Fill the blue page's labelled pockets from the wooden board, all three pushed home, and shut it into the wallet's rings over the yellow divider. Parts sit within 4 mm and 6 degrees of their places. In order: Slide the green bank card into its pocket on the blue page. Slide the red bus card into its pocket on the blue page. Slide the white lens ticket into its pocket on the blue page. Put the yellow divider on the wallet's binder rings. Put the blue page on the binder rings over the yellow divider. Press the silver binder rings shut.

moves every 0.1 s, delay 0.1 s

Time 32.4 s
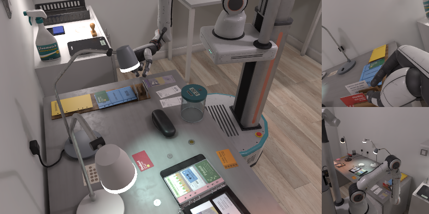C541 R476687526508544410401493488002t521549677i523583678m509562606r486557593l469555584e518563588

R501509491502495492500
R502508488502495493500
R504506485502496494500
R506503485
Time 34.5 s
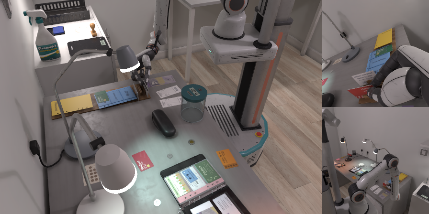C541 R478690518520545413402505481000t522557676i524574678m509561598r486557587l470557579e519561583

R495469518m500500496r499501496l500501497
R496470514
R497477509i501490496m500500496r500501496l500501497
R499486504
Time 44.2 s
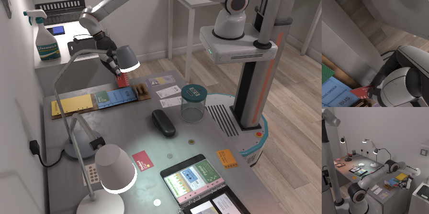C541 R447689531560546434491586551000t521556676i523574678m509564589r485561579l469559572e508582571

R500507499500500498500
R500508500
R500506501
R501502501
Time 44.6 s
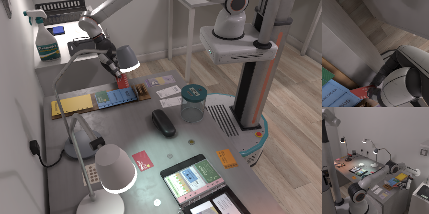C541 R447691531561544434492586551000t521556676i523574678m509564589r485561579l469559572e507586570

R501501501
hold
hold
R501499499
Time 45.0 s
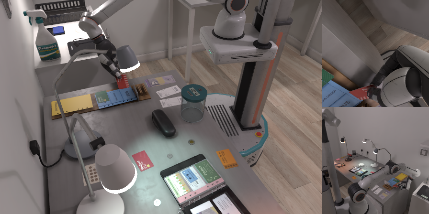C541 R447692531561544434492586551000t521556676i523574678m509564589r485561579l469559572e507586570

R502499497
R503499496
R503499497
hold
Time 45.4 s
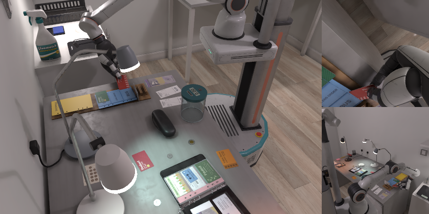C541 R448692530561544434492586551000t521556676i523574678m509564589r485561579l469559572e507586570

R502499500
R502499501
R502499501
R501499500500498500500
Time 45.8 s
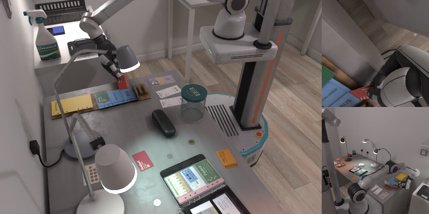C541 R448692530560545434492586551000t521556676i523574678m509564589r485561579l469559572e507585570

R499499498500496500500
R498499497500495500500
R499499497500495500500t501505498i501494498
Rt500502499i500498499
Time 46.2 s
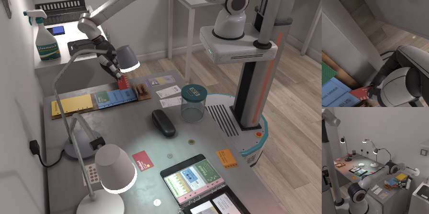C541 R447692529565545438489586550000t521556676i523574678m509564589r485561579l469559572e507589568

R500499499502499501500t500499500i500501500
R501500499504500502500t500499500i500502500
R501500498507500503500t500498500i500502500
R502501497510500504500t500498500i499503500
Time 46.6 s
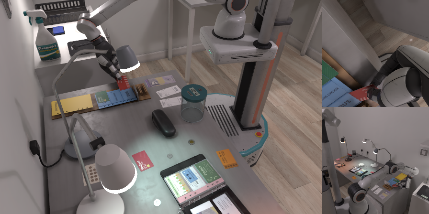C541 R447693528564550441487582555000t521554676i523576678m509564589r485561579l469559572e507587566

R502501496511500505500t500494500i499508500m500499502r500499502l500499502
R503502495510500504500m500501505l500500504
R503503495508500503500t500497500m500498509r500497508l500498504
R502503497505500502500m500499505r500498505l501497508
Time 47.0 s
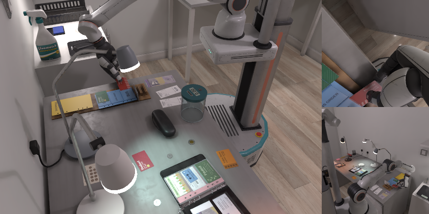C541 R448694527561561449482573566003t521549676i523583678m509564595r486559583l468559576e510584561

R502501498m500498509r501496506l501498505
Rm500500508r501497505l501500504
Rm500500507r500498504l501500502
Rr500500503l501500502
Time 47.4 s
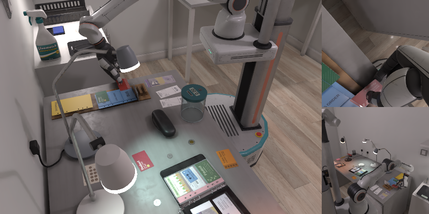C541 R448695526560562450482571568002t521549676i523584678m509562605r486555591l470556582e510583560

Rr500501502l500500502
Rr500501502l500500502
R500499504
R499499507r499501502l501499501
R498499508
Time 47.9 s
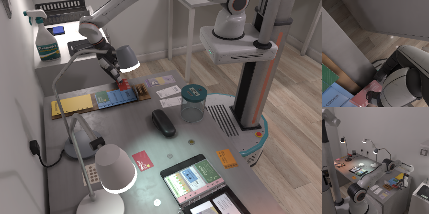C541 R448695527560562450482571568002t521549676i523584678m509562605r486556593l469556584e510583561

R498499507r500501501
R499499505
hold
hold
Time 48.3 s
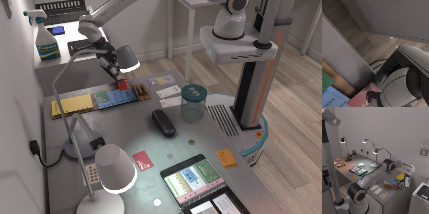C541 R447695529560562450482571568002t521549676i523584678m509562605r486557594l470556585e509584562

hold
R500499502
R499499504
R499499505
R499499505
hold
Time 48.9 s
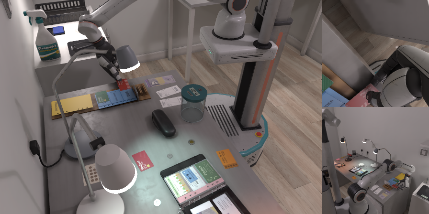C541 R446695531561562450482571568002t521549676i523584678m509562605r486557594l470556585e509584563

hold
hold
R507500504
R512500507
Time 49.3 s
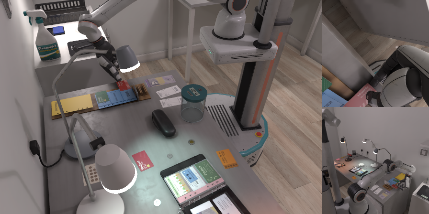C541 R446695531561562450482571568002t521549676i523584678m509562605r486557594l470556585e509583563

R510499502
R506498495
R506499487
R507499484
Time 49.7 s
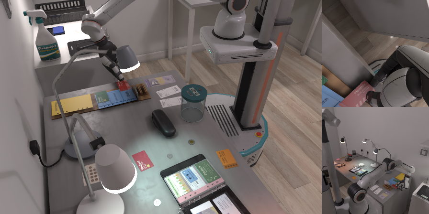C541 R450695531560562450482572567002t521549676i523583678m509562605r486557594l470556585e511580562

R508498482
R508498484
R504498491
R502499497
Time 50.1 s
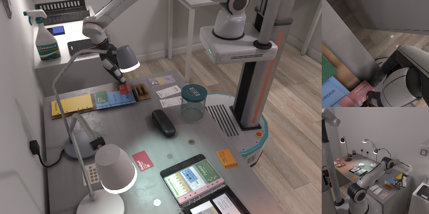C541 R453695523560562450482571568002t521549676i523583678m509562605r486557594l470556585e512579559

hold
hold
R500498502
R500497503
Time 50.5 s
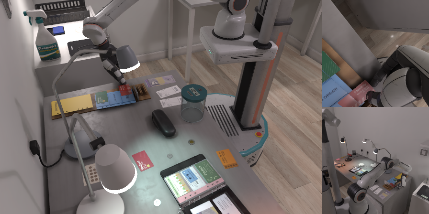C541 R453695523560562450482571568002t521549676i523583678m509562605r486557594l470556585e512579559

R500496503
R501496501
R503497498
R504498494
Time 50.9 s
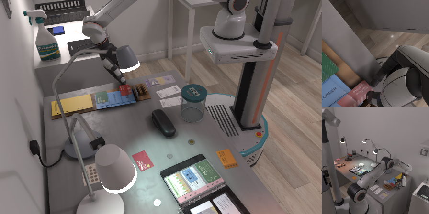C541 R453694524560562450482571568002t521549676i523583678m509562605r486557594l470556585e512578559

R505499493
R504499493
hold
hold
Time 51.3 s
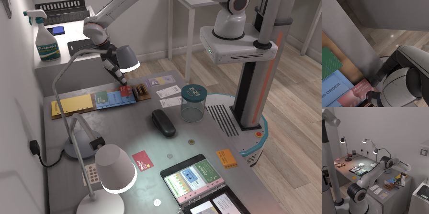C541 R454694520560562451482571568002t521549676i523583678m509562605r486557594l470556585e513578558

R501499501
hold
R501499500
R502498497
R503498494
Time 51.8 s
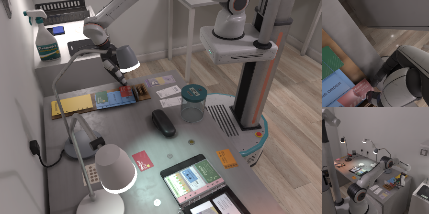C541 R454693520560562450482571568002t521549676i523583678m509562605r486557594l470556585e513577558

R503499493
R503499493
hold
hold
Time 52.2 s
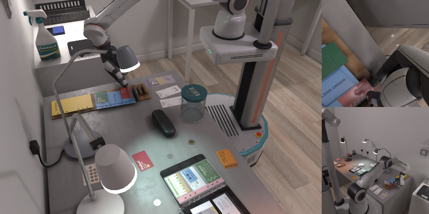C541 R455693517560562451482571568002t521549676i523583678m509562605r486557594l470556585e514577556

hold
hold
R501499497
R502499493
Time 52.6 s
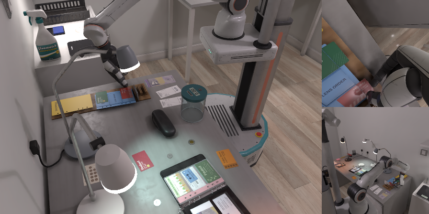C541 R455693517560562450482571568002t521549676i523583678m509562605r486557594l470556585e514578556

R503499491
R503499493
R502499496
hold
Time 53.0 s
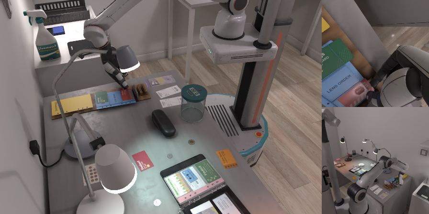C541 R456693513560562451482571568002t521549676i522583678m509562605r486557594l470556585e514578555

hold
hold
hold
R500489505497499501500
R499480509493497503500i499501500
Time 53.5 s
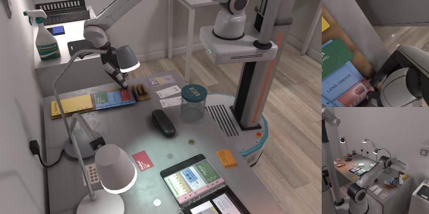C541 R456692514561562450481572566002t521549676i523583678m509562605r486557594l470556585e514577555

R499482510486492508500
R501492507479489512500
R501496506475488515500
R501496507475489518500
